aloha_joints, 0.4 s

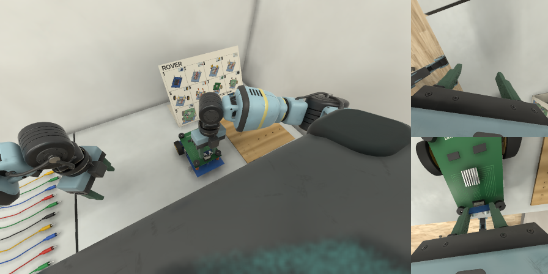R joints 75 44 -72 112 72 -90 -118, 406 -179 859, -8 9 -99, 2 -100 -9, 43. L joints 102 40 -96 112 -99 82 135, 431 163 912, 1 0 -100, 88 -47 1, 78. Torso joints 463. Base. Camera 141 -33 1372, 52 -27 -81, -46 -89 0
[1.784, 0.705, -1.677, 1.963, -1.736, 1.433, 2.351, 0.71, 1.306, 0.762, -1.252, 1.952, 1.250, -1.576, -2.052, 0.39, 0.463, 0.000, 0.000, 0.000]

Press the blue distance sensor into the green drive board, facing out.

[1.784, 0.704, -1.676, 1.962, -1.736, 1.434, 2.351, 0.71, 1.334, 0.744, -1.313, 2.009, 1.144, -1.601, -1.958, 0.30, 0.463, 0.000, 0.000, 0.000]
